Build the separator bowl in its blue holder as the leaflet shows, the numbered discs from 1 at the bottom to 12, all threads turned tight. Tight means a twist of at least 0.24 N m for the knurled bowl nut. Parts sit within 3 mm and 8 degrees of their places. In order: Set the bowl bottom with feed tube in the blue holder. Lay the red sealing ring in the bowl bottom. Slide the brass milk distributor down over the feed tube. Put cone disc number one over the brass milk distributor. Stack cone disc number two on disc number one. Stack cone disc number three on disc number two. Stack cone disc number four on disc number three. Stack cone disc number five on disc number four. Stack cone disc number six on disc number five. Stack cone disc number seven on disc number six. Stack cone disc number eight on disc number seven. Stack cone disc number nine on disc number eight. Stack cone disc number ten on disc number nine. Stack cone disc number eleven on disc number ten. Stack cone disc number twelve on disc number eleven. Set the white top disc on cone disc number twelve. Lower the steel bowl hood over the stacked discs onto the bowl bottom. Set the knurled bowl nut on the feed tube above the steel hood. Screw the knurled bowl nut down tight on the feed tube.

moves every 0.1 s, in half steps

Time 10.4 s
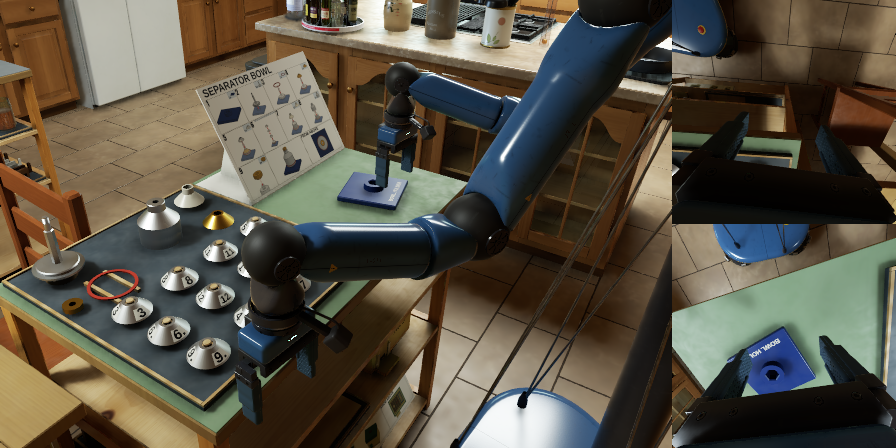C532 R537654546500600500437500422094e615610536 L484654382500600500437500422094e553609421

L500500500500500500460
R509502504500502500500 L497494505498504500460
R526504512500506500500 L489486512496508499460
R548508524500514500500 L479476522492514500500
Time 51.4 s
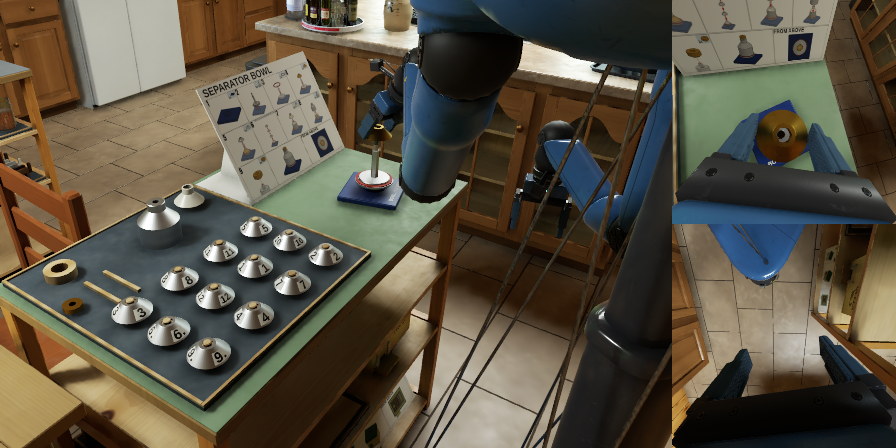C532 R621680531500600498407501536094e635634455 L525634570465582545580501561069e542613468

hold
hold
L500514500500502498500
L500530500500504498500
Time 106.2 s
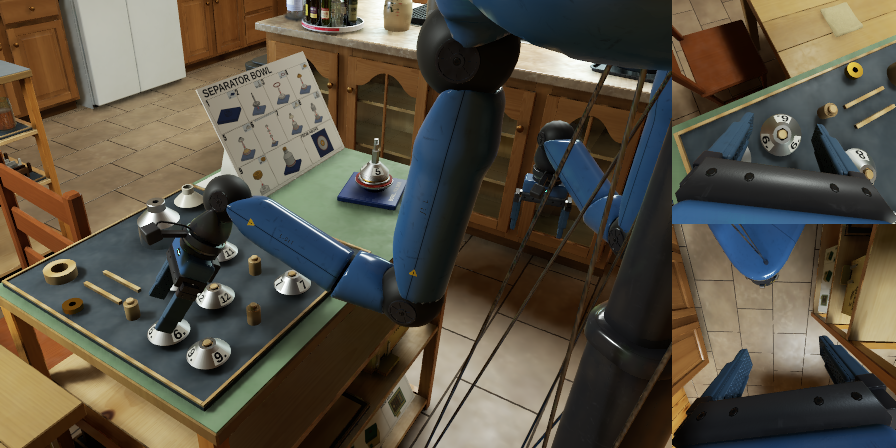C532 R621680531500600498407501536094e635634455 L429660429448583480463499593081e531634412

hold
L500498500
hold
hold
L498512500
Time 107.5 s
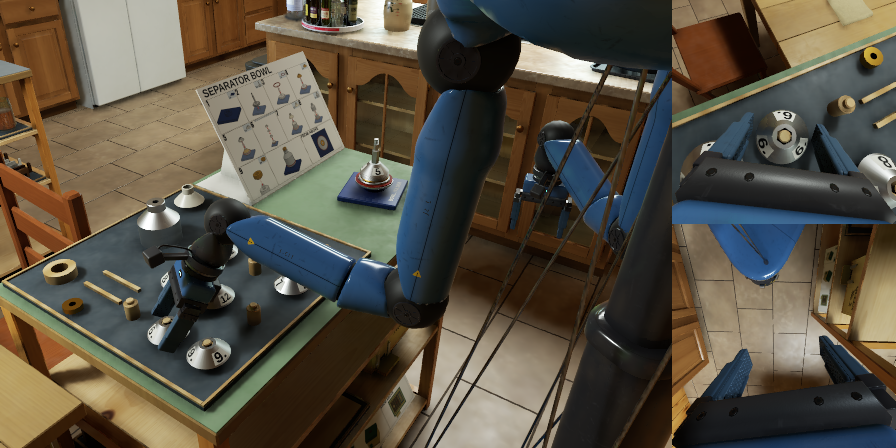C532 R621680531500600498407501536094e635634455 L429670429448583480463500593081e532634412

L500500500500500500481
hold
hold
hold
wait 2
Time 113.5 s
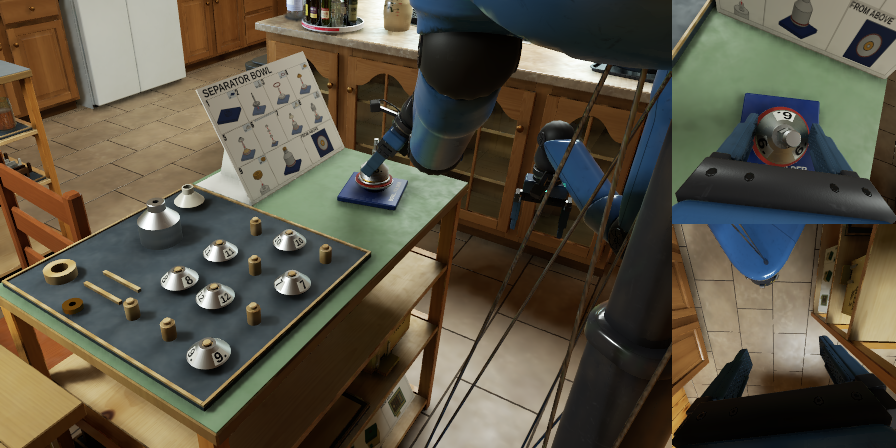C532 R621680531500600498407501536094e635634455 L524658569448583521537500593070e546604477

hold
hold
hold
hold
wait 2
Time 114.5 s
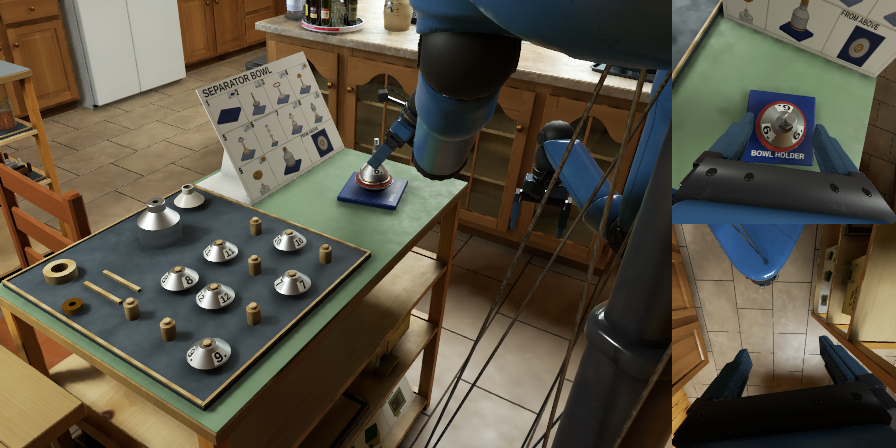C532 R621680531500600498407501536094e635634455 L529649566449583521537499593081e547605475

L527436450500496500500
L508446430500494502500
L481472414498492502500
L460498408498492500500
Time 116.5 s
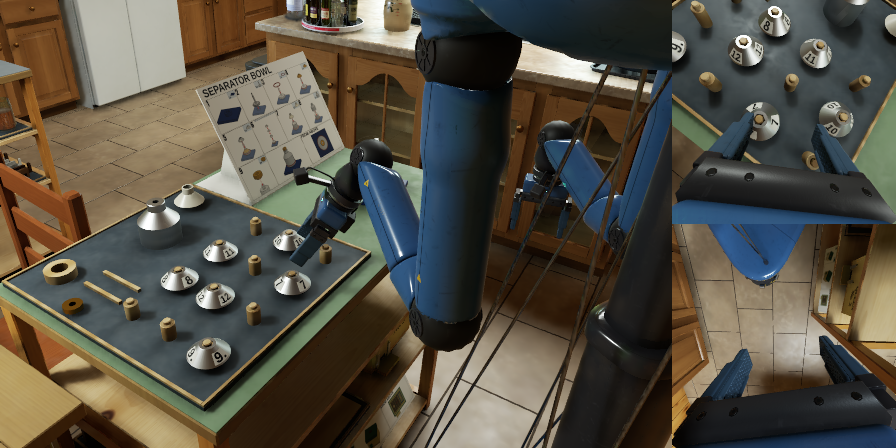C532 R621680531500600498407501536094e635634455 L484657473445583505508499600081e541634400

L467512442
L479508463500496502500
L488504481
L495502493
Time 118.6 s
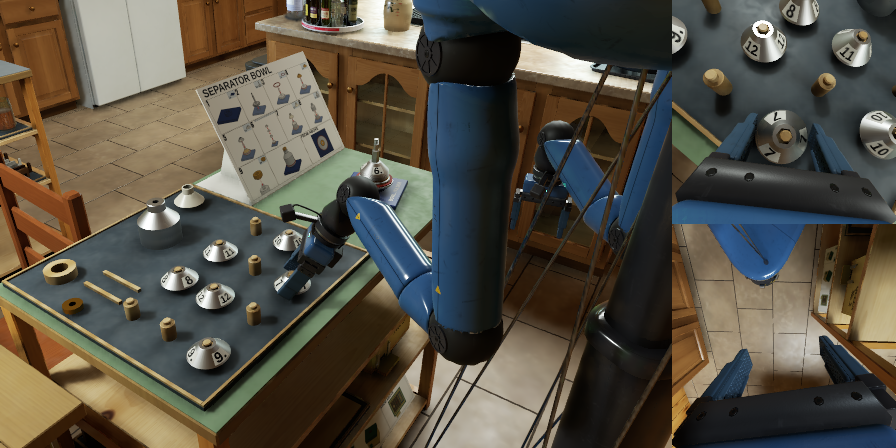C532 R621680531500600498407501536094e635634455 L479670465444583503506500600071e547632392

hold
hold
hold
L500482500
L502460502
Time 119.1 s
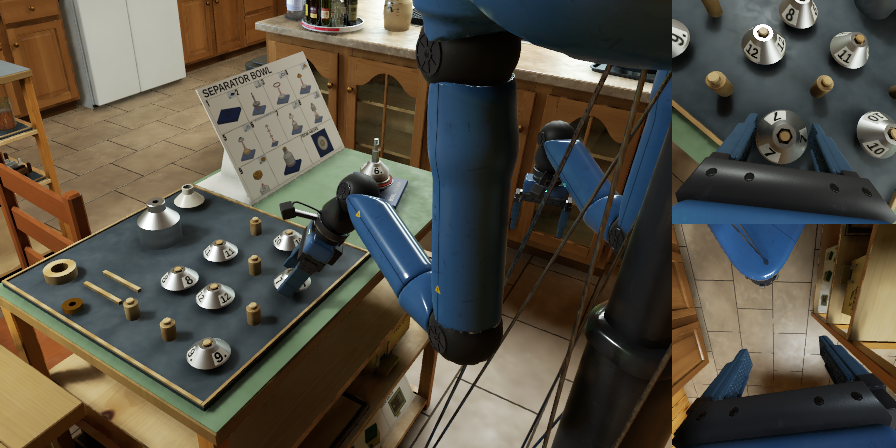C532 R621680531500600498407501536094e635634455 L479667465444583503506500600071e547632392

L507442518500504500500
L515434536500510500500
L526442562500520500500
L536454585500528500500
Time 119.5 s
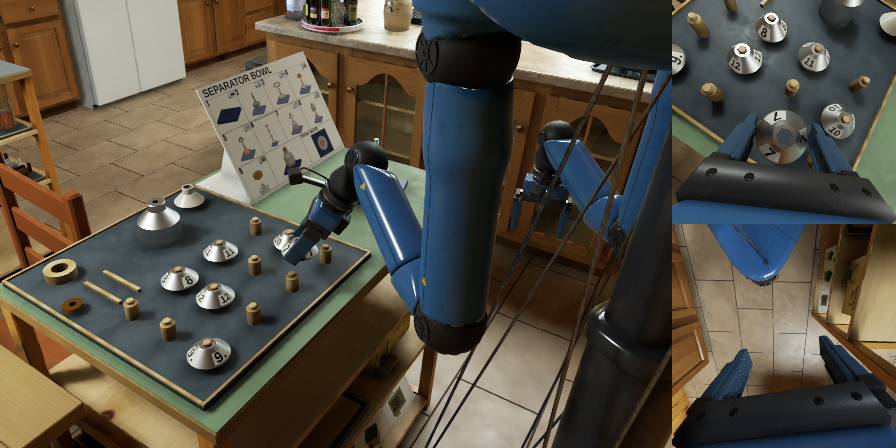C532 R621680531500600498407501536094e635634455 L484655475445583510517500599071e543633398

L541462596500530500500
L541464596500530500500
L541462596500530498500
L544462595500530498500
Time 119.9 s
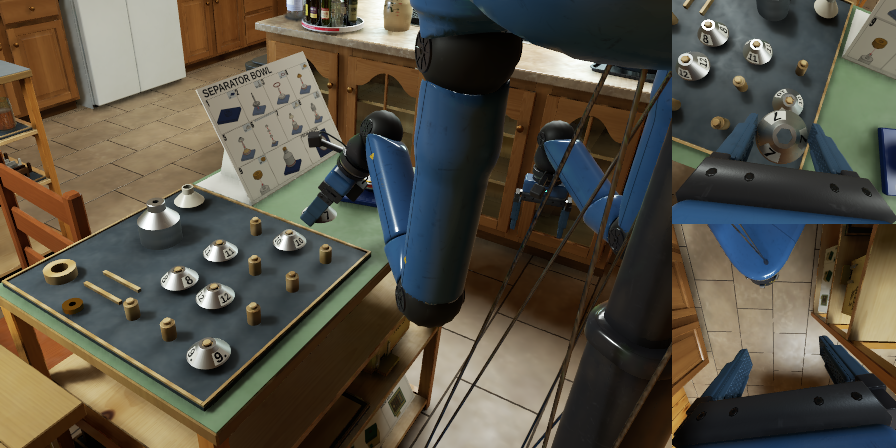C532 R621680531500600498407501536094e635634455 L493646497449583522539500592071e538634413

L544462595500530500500
L542466594500530500500
L543468597500528498500
L545470599502526498500
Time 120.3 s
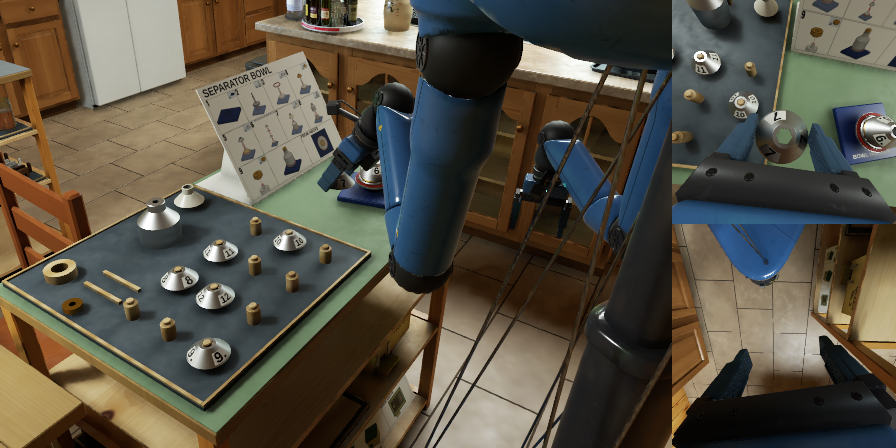C532 R621680531500600498407501536094e635634455 L502639518455583532558500582071e536632429

L543474597502522500500
L543480597500520500500
L545484597500518498500
L545486597502514498500
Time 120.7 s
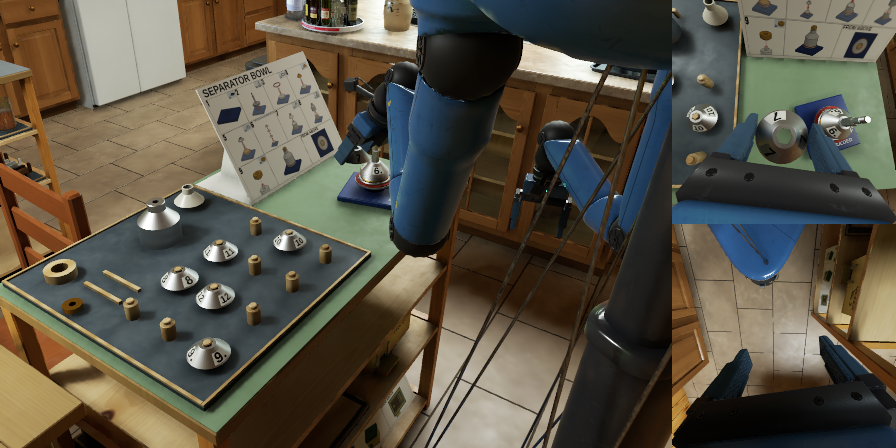C532 R621680531500600498407501536094e635634455 L512635540460583538569500572071e537626446

L545490597502512500500
L543496597500510500500
L542500592
L538502583502504498500
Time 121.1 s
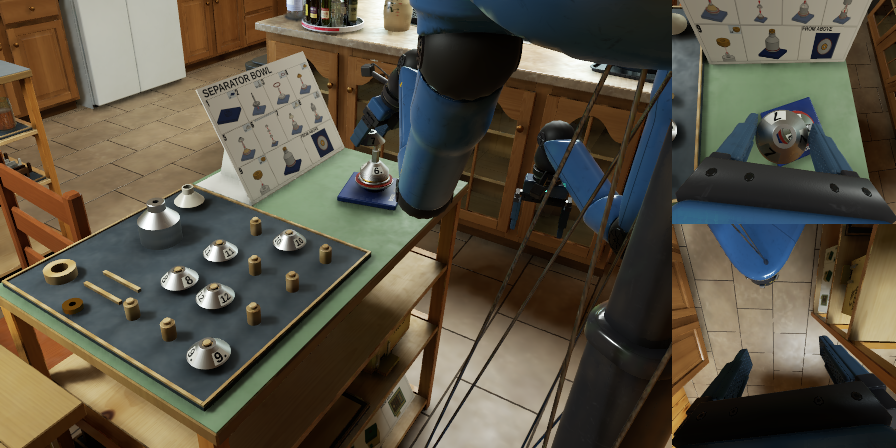C532 R621680531501600498407501536094e635634455 L521634561462583540573501568071e540617462

L529504565
L520504543
L510502520
L501500506
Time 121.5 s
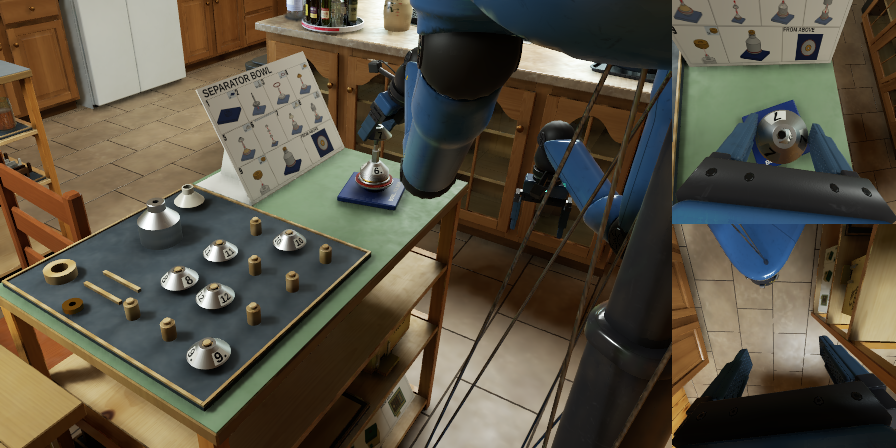C532 R621680531500600498407501536094e635634455 L525635569463583541574500568071e542611469

hold
hold
hold
hold
L500516500
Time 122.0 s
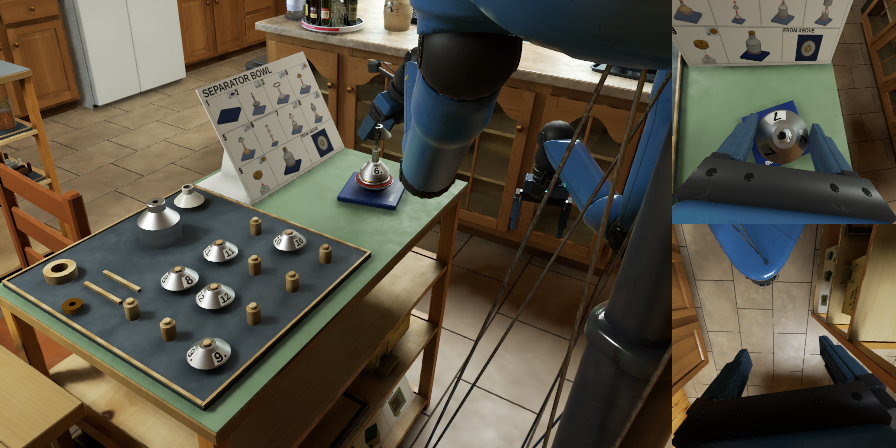C532 R621680531500600498407501536094e635634455 L525635569463583541574499568071e542611470

L500530500
L500540498
L500542498502498500500
L500544498
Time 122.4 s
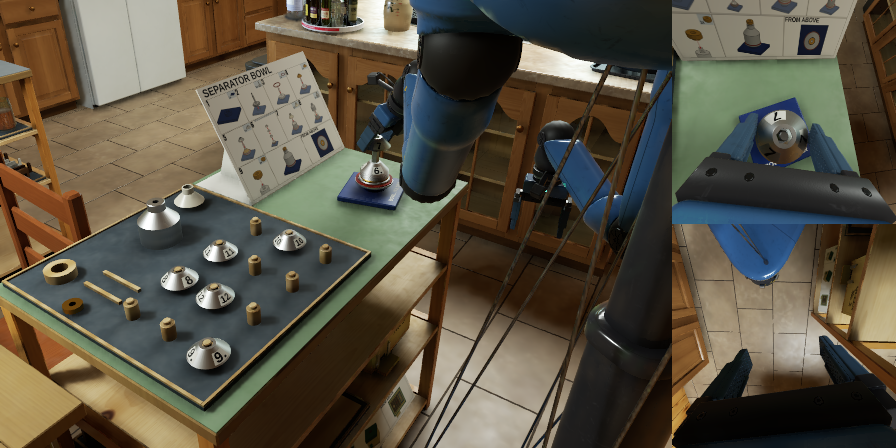C532 R621680531500600498407501536094e635634455 L525643569462583541573499568071e542613468

L500542500
L500540500
L500540500
L500536500
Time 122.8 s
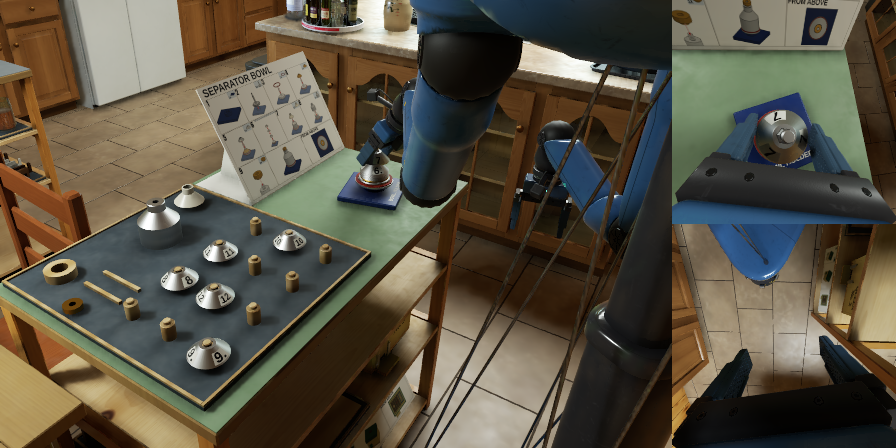C532 R621680531500600498407501536094e635634455 L525653570462583541573499568071e542614466

L500530498500502500511
L500518498
hold
hold
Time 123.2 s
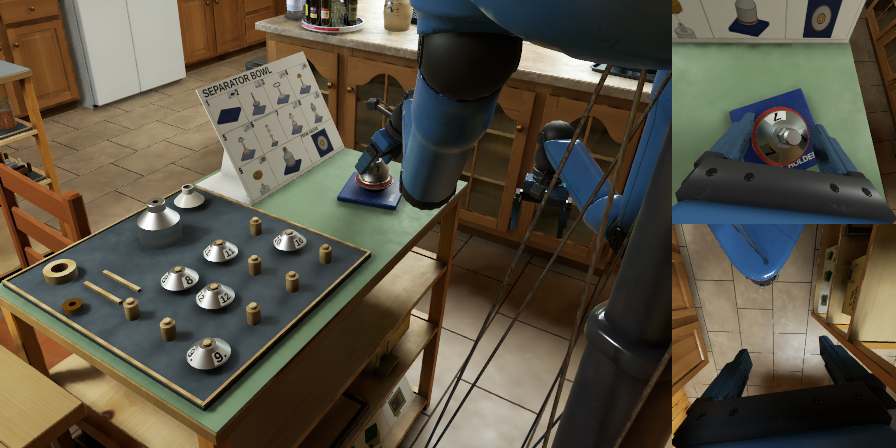C532 R621680531500600498407501536094e635634455 L525657569463583542574499568082e542615465

hold
hold
L506484493
L514466482
L523446470500498500500
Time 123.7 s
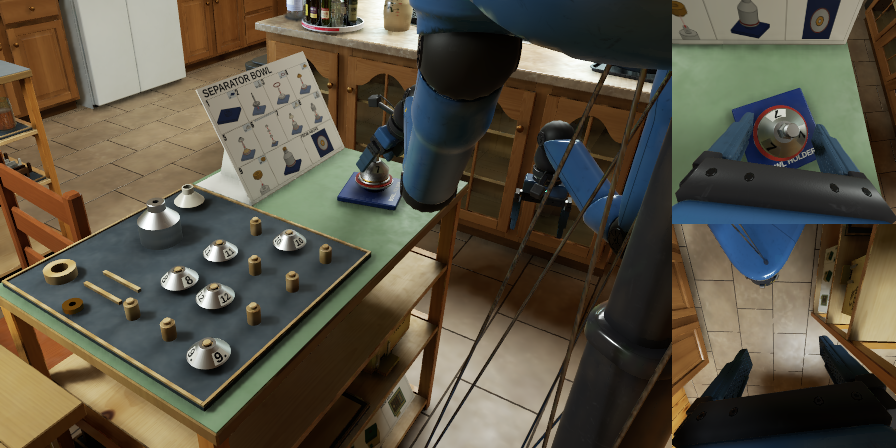C532 R621680531500600498407501536094e635634455 L526654568463583542574499568082e542616464

L521430457500496500500
L502432439500490500500
L477446424498484500500
L447474422498478500500
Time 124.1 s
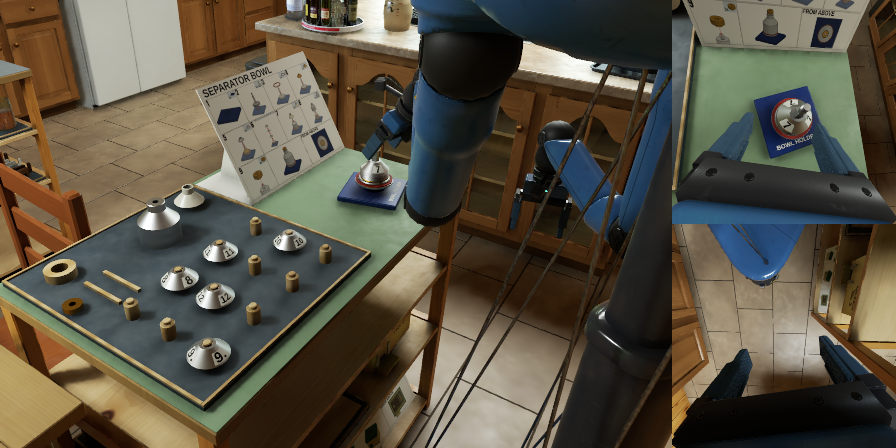C532 R621680531500600498407501536094e635634455 L527640555460583539569499573082e543620458

L425500425500474500500
L417514428498474500500
L414516429498474500500
L414516429500472502500
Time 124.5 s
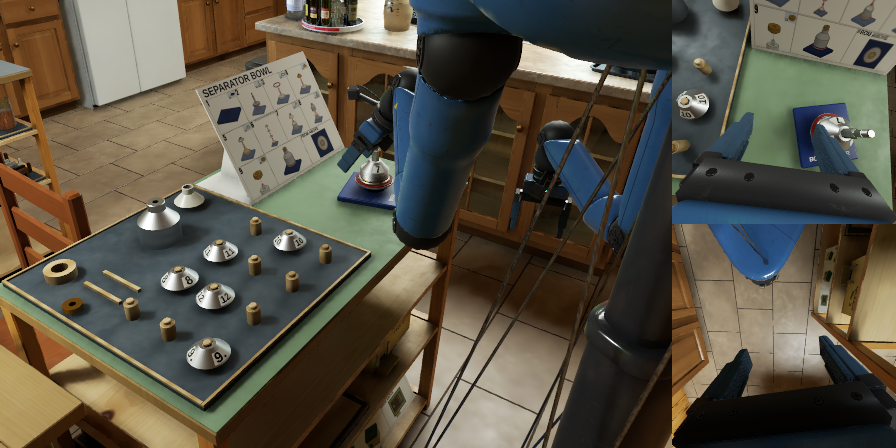C532 R621680531500600498407501536094e635634455 L510641539454583531554499584082e538625448

L416518430500472502500
L418518430498474500500
L418516430498474500500
L416516432500474502500
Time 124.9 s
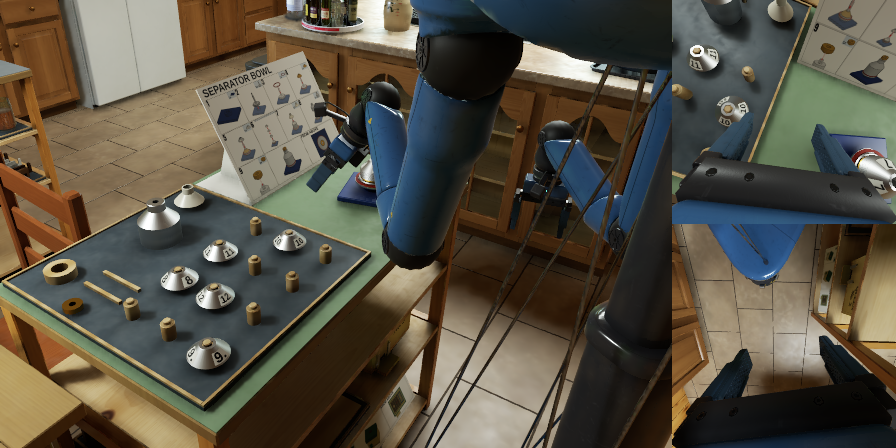C532 R621680531500600498407501536094e635634455 L491645523449584520535499594082e533629440

L416518432500474502500
L418518430500474500500
L418516430500474500500
L418516430498474502500
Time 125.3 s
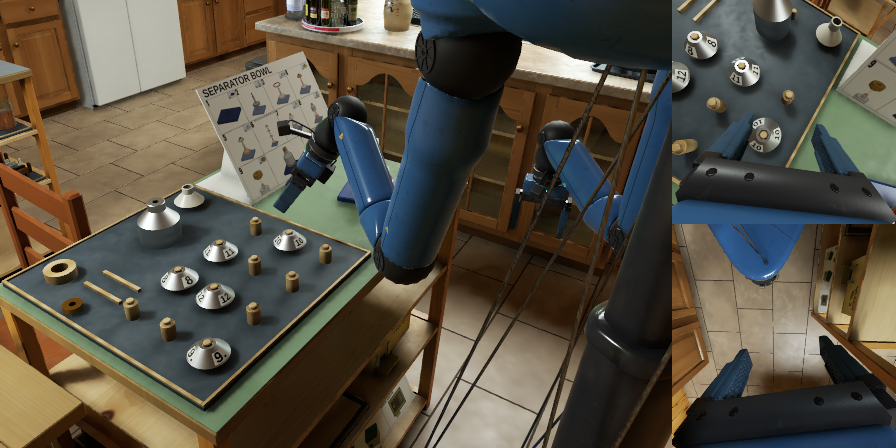C532 R621680531500600498407501536094e635634455 L473649508446583510516499599082e530631433

L418516432498474502500
L420516433500474500500
L420516431500474500500
L420518431500474502500
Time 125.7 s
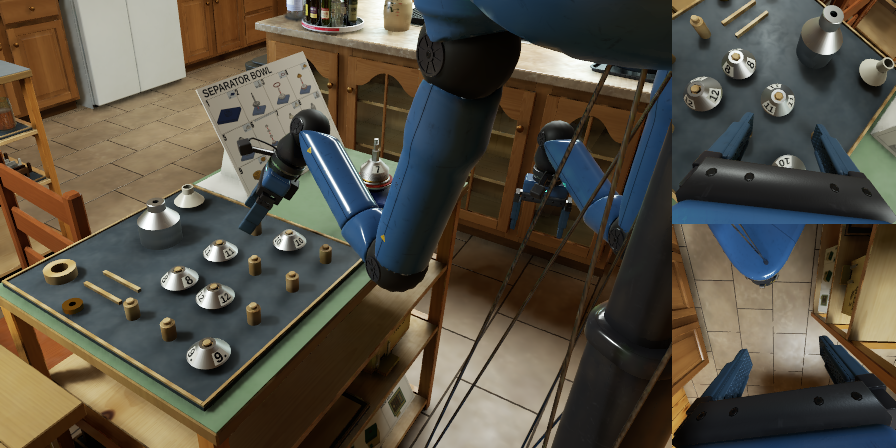C532 R621680531500600498407501536094e635634455 L455653493445584499497500600082e526631429

L418518430500474502500
L420516431500474500500
L420514431498474500500
L423514435498474502500
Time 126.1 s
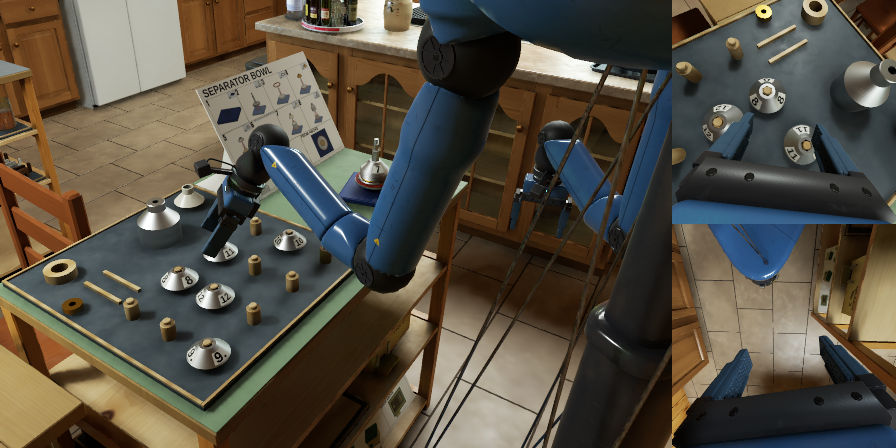C532 R621680531500600498407501536094e635634455 L438657477447584487477500597082e521631428

L430514441500476502500
L446510454500482500500
L463506470500488500500
L483502484
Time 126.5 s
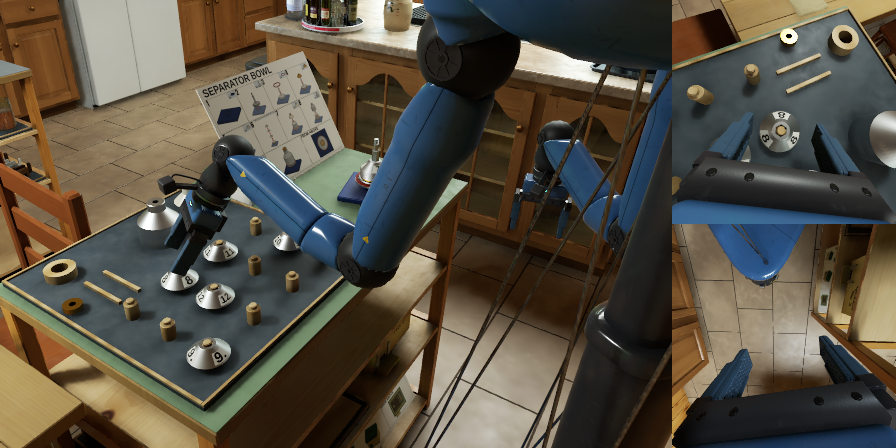C532 R621680531500600498407501536094e635634455 L425659466449584480463500593082e515629429

L495500495
L500498500500500502500
hold
hold
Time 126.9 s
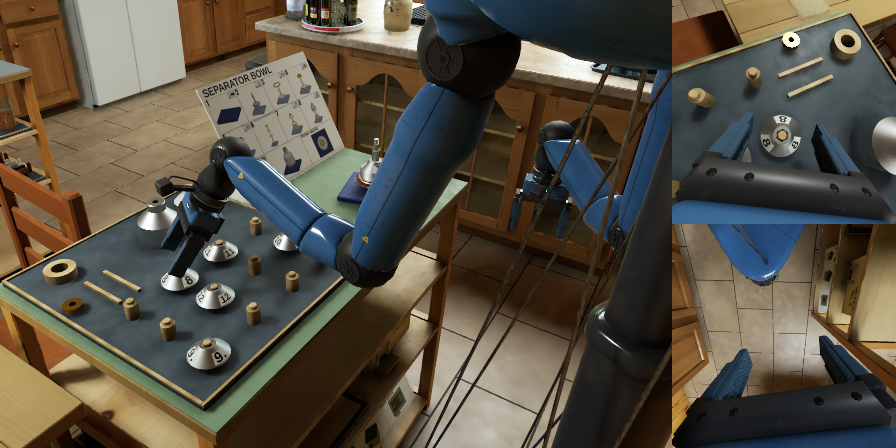C532 R621680531500600498407501536094e635634455 L425659466448583479463500593082e515629429

hold
L500512500
L500524500
L500534500
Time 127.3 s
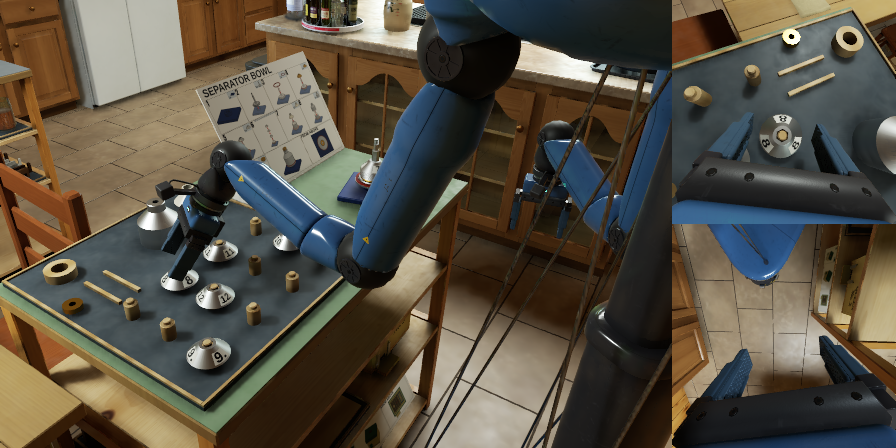C532 R621680531500600498407501536094e635634455 L425662466448583479463500593082e515629428

L500538500
L502536500
L502528502
L500516500
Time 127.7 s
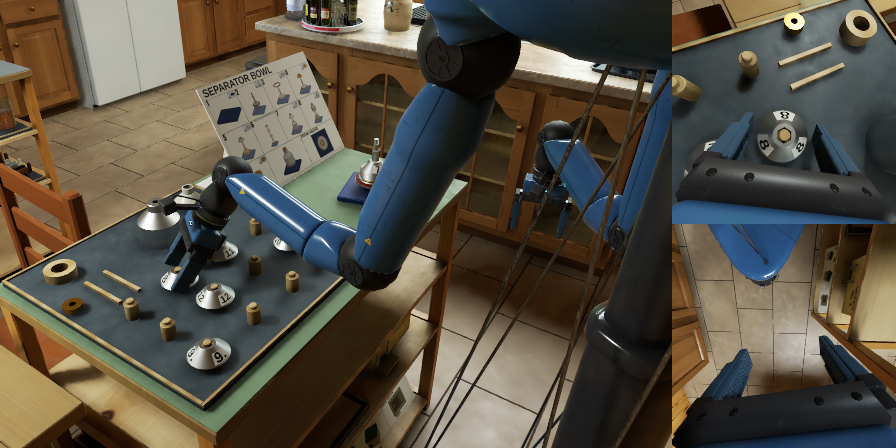C532 R621680531500600498407501536094e635634455 L425670466448583479463500593082e516630428

L500504500
hold
L500500500500502500481
hold
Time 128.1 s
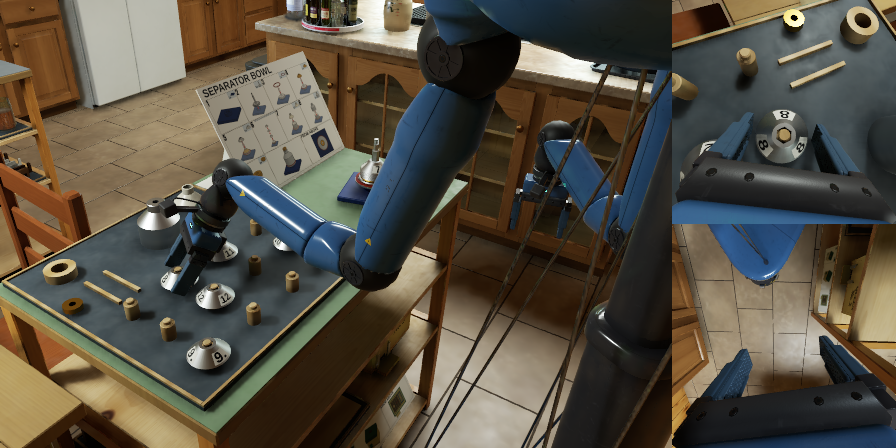C532 R621680531500600498407501536094e635634455 L425670466448583479463500593082e516630428

hold
L500498500
hold
hold
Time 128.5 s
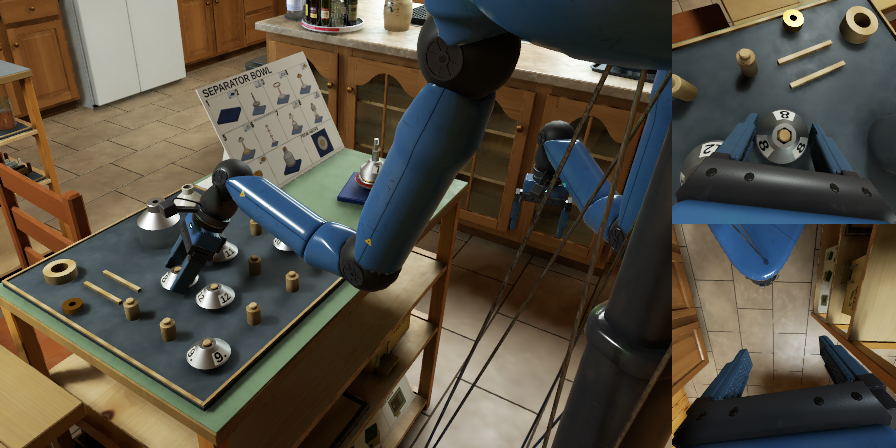C532 R621680531500600498407501536094e635634455 L425670466448583479463500593071e516630427

hold
hold
L502480500500500500490
L505460505
L508440510
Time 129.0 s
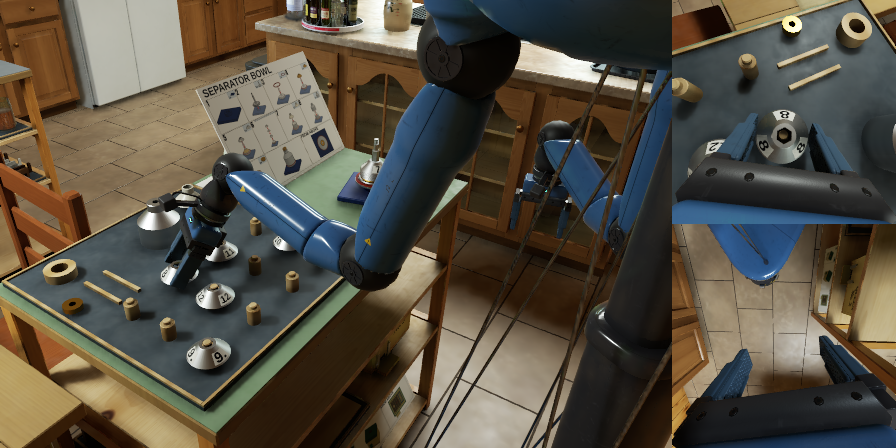C532 R621680531500600498407501536094e635634455 L425666467448583480463500593070e516629428

L512426513
L516420520500502500500
L519420526
L524424533500504500500
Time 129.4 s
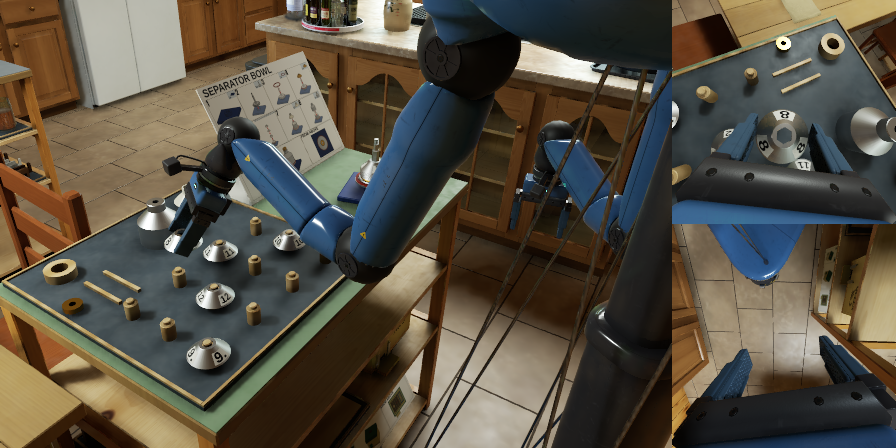C532 R621680531500600498407501536094e635634455 L428649471448583480464500593070e514628431

L530428543500508500500
L534432552500510500500
L540438561498512500500
L547448571498514500500
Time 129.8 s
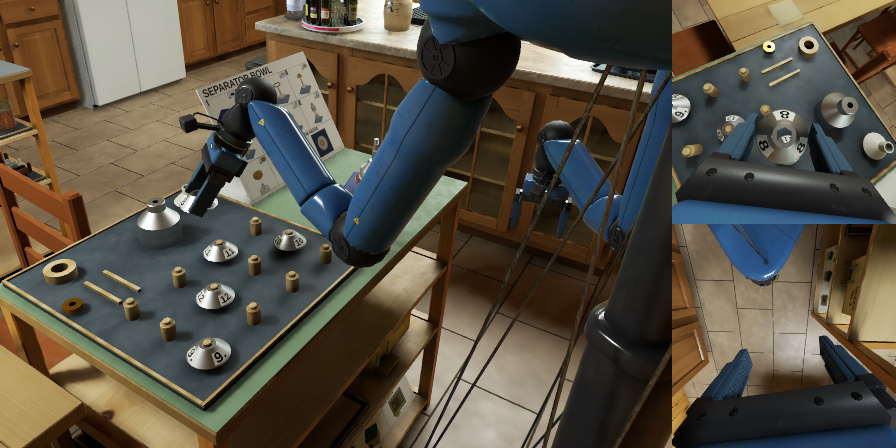C532 R621680531501600498407501536094e635634455 L436634482446583484471500596070e513625439

L549458579500518500500
L554470585500518500500
L560480588500520498500
L566486587502520498500
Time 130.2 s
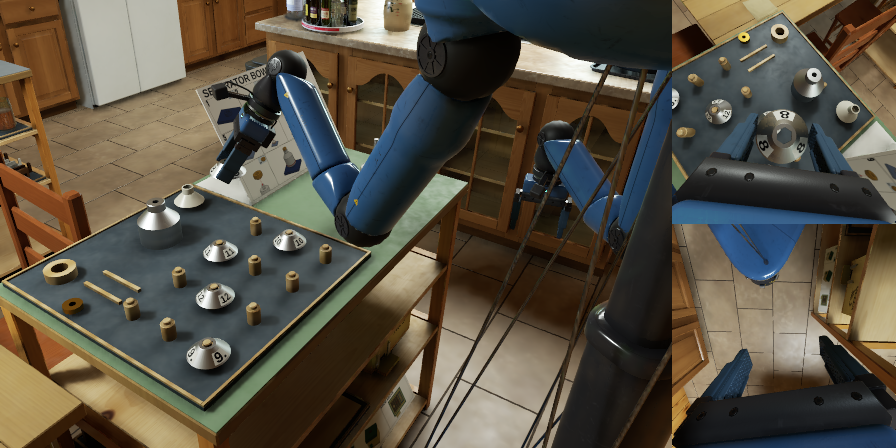C532 R621680531501600498407501536094e635634455 L448627501445583491485501599070e515622448

L569492584502520500500
L573496582500520500500
L575500581500520500500
L578500579500520500500
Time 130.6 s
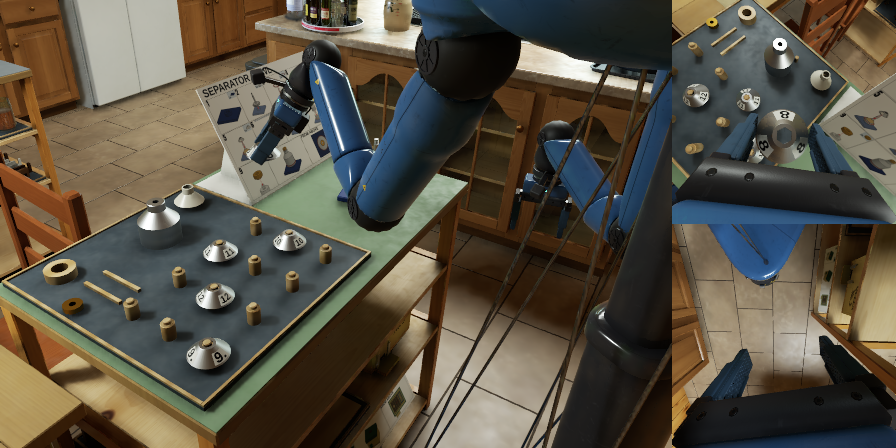C532 R621680531501600498407501536094e635634455 L464626519444583500500501600070e521619456

L578504575500520498500
L581506574500520498500
L583508572502520500500
L586510569502520500500
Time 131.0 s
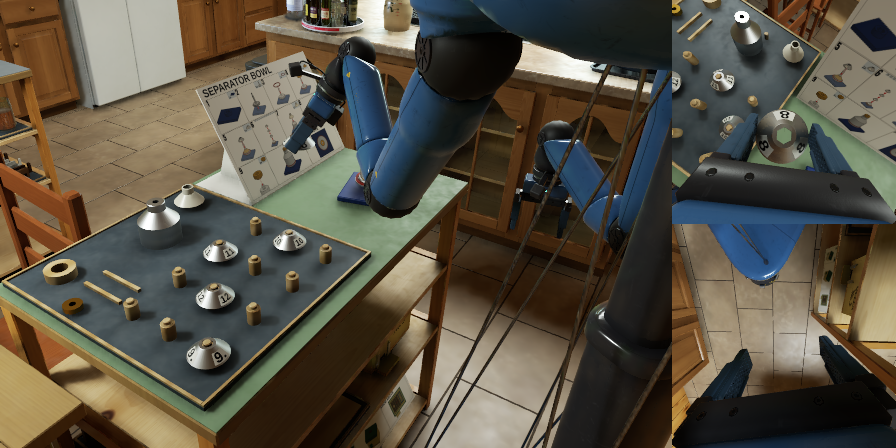C532 R621680531501600498407501536094e635634455 L481628536444583508515501599070e528617462

L589512565500520498500
L590514561500520498500
L590516559500518500500
L590520559500516500500
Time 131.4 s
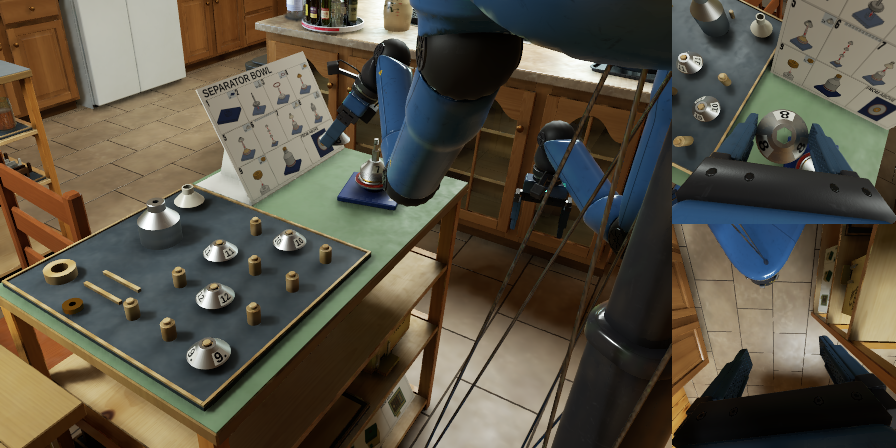C532 R621680531501600498407501536094e635634455 L501631550446583516529501596070e536613467

L588518561502514498500
L584516560502512498500
L576512558500508500500
L557508549500504500500
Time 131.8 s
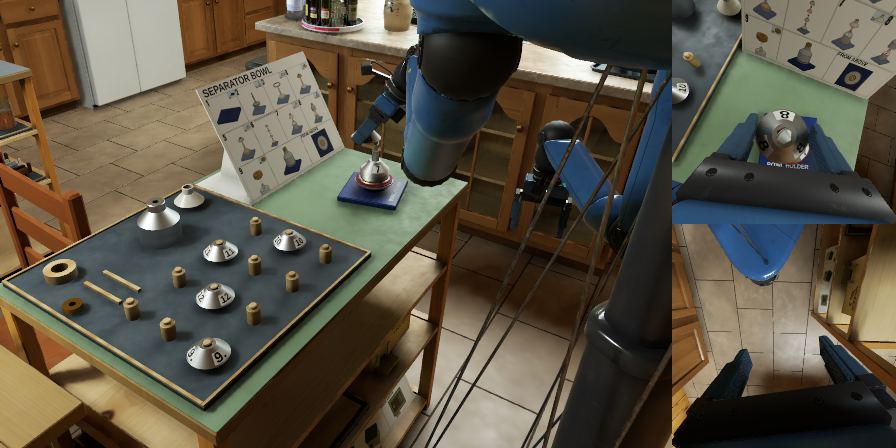C532 R621680531500600498407501536094e635634455 L519635564448583520537501593070e544606475

L536504534
L517502516
hold
hold
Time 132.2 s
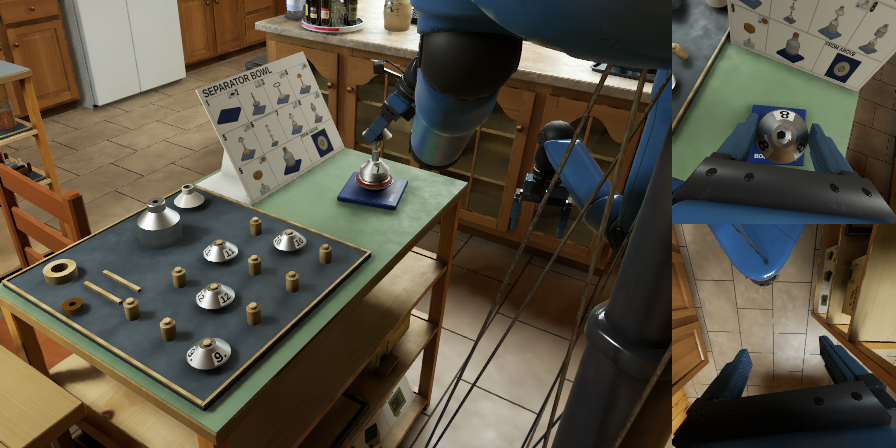C532 R621680531500600498407501536094e635634455 L524635569448583521538500593070e546602478

hold
L500500500
hold
L500502500
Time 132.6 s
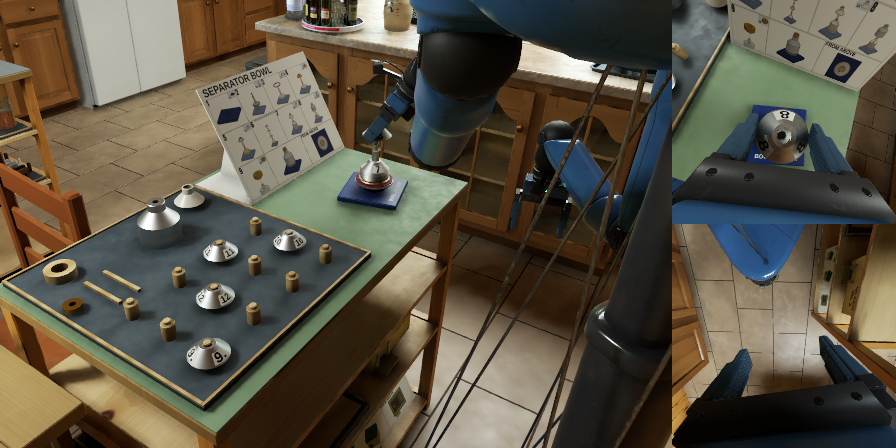C532 R621680531500600498407501536094e635634455 L524635569448583521538500593070e546602478

L500512500
L500526500500498500500
L500536500
L500540498500498500500
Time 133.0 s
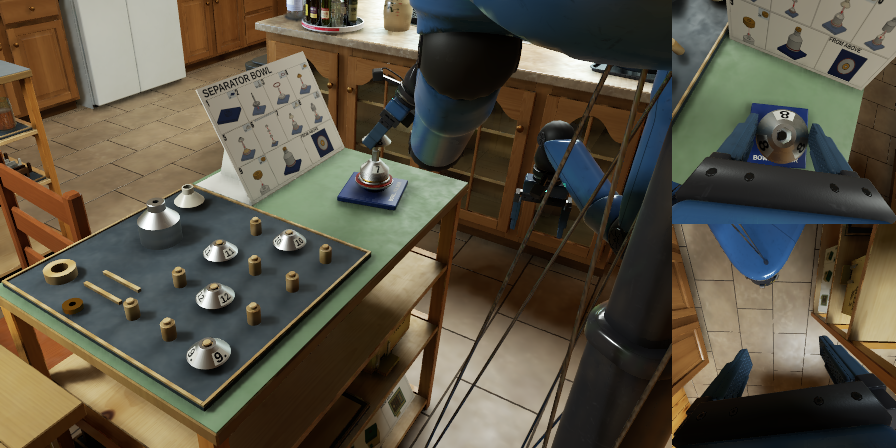C532 R621680531500600498407501536094e635634455 L524641569448583520537500593070e546602478

L500542498
L500540500
L500540500
L500538498
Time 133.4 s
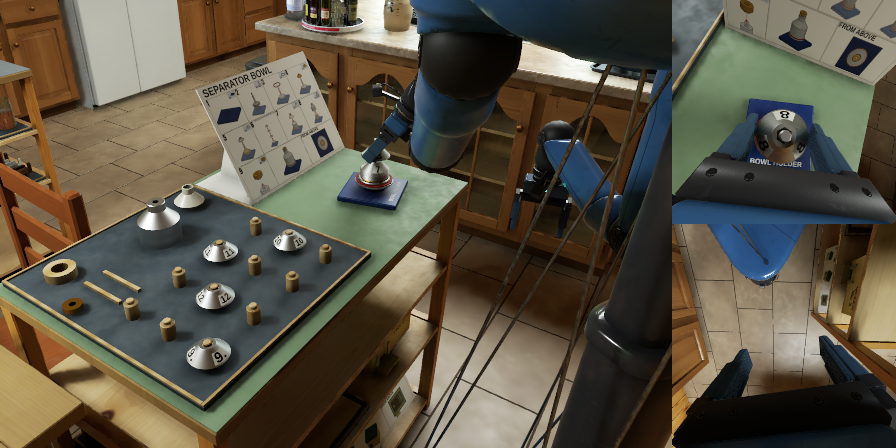C532 R621680531500600498407501536094e635634455 L524650569448583520536500593070e546603477

L500536498
L500530500500500500511
L500516500
hold
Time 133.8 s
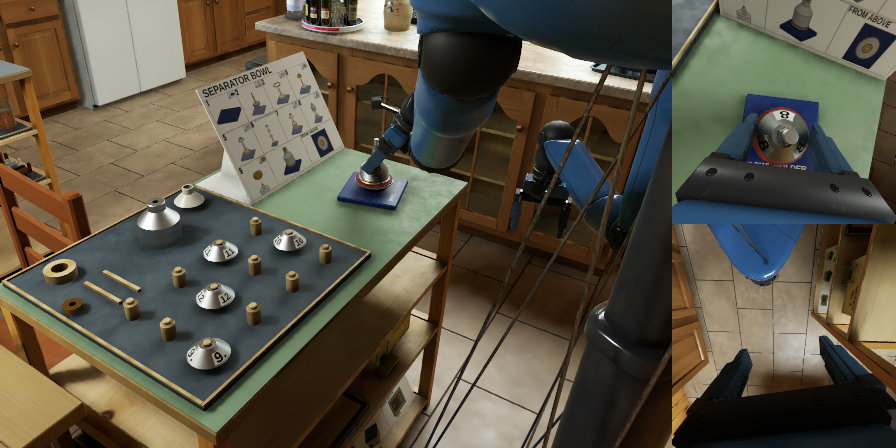C532 R621680531500600498407501536094e635634455 L524656569448583520536501593079e546603478

hold
hold
hold
L507482497
L513462495
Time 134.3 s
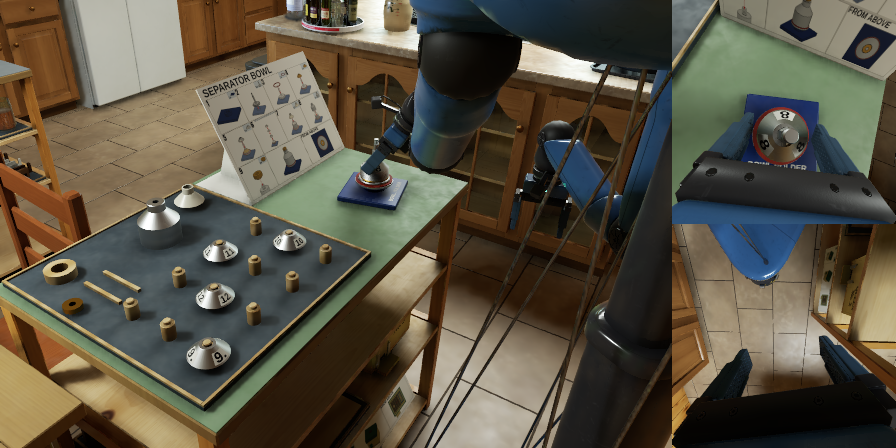C532 R621680531500600498407501536094e635634455 L525655568448583520536501593081e546603477

L522438490
L524418484
L507408475498496500500
L483414464496492497500
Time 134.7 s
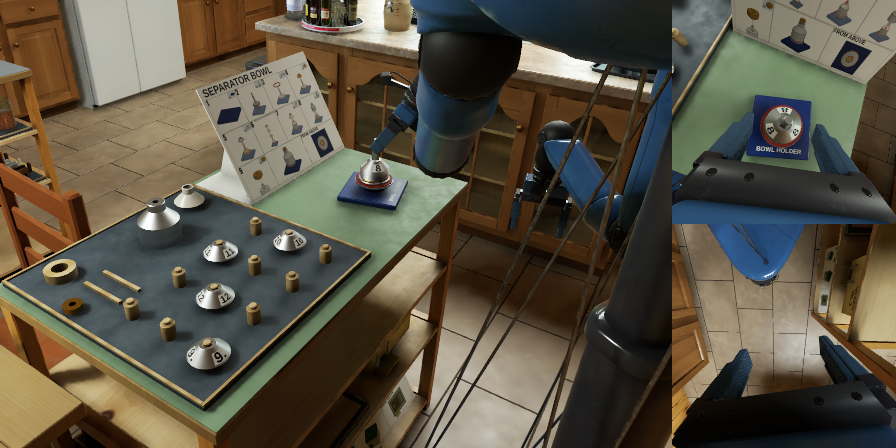C532 R621680531500600498407501536094e635634455 L528638565448583519535501594081e548605476

L447440459496490497500
L417470456496488497500
L401494457497486495500
L398510459495486495500
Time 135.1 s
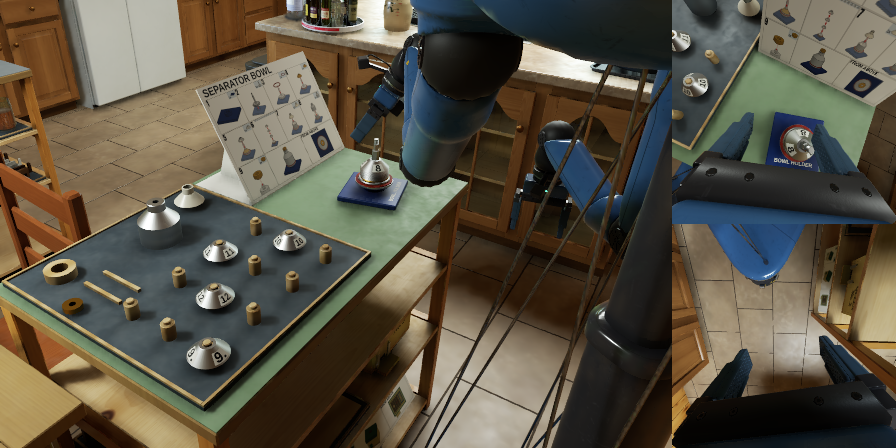C532 R621680531500600498407501536094e635634455 L513630555449585513527501596081e540608473

L402518459495486497500
L405522454496488497500
L408522449498488498500
L412522443499488496500
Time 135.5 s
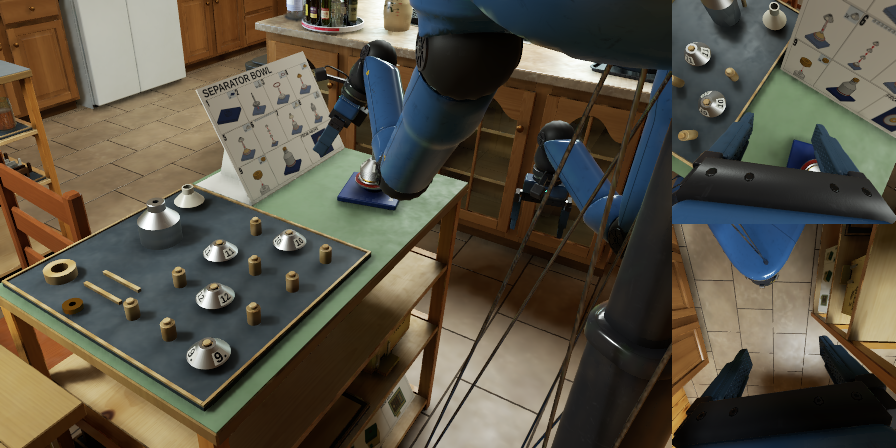C532 R621680531500600498407501536094e635634455 L492635545451587506518503598081e531613468

L415520438499488496500
L418522434499488496500
L422522431497488495500
L425520427496486497500
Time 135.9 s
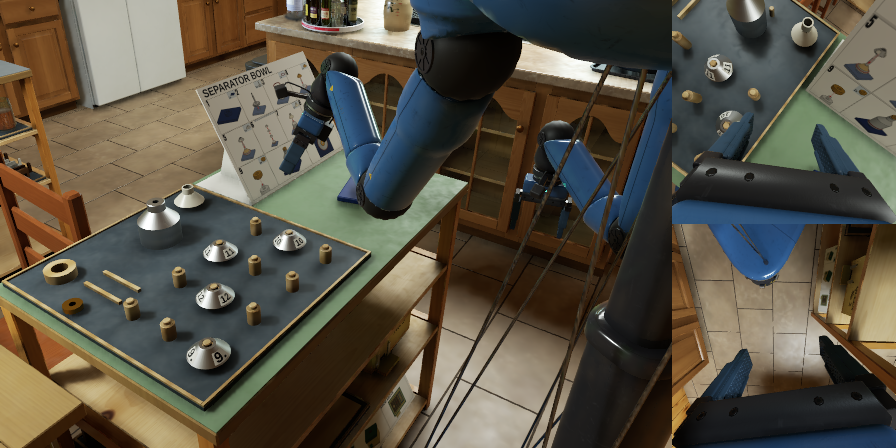C532 R621680531500600498407501536094e635634455 L474640531454589501509504599081e523617460

L428518424498488498500
L433520421499488496500
L435518417499486496500
L440516414501486496500
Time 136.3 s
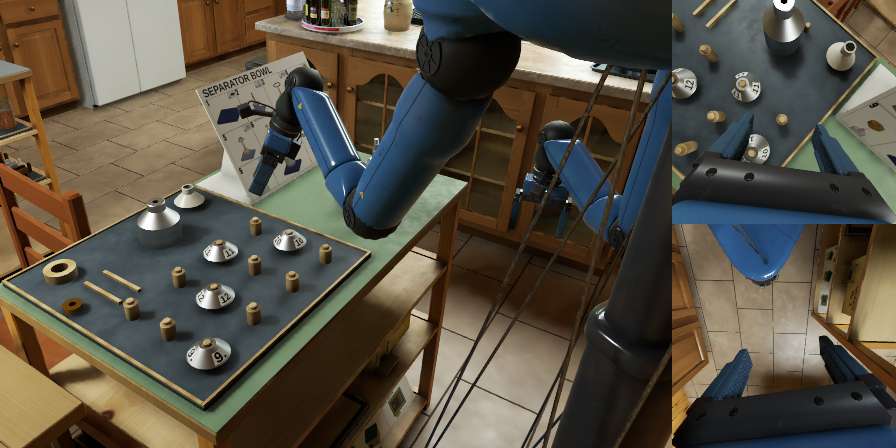C532 R621680531500600498407501536094e635634455 L459644513457590496499505600081e517622450

L445516409501488496500
L450516406499488496500
L454516405499486496500
L459514404501486496500
